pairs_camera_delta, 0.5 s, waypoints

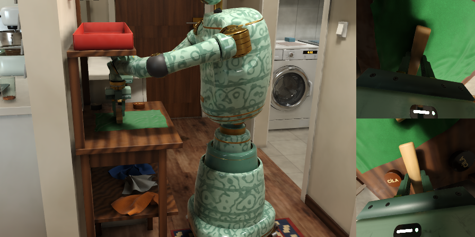R -277 -107 1853, 0 95 31, -100 0 -2, 27. L -266 -22 1690, -1 95 32, 98 -5 18, 27. Base. Camera 1324, 0 -95 -31

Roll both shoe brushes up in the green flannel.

R: position x=+7 y=+1 z=-3 rotation rx=+0.0 ry=-9.7 rz=-2.9 grip=-10 | L: position x=+0 y=+4 z=+3 rotation rx=+0.0 ry=+0.0 rz=+0.1 grip=-10 | base forward=+0 left=+0 turn_left=+0.0
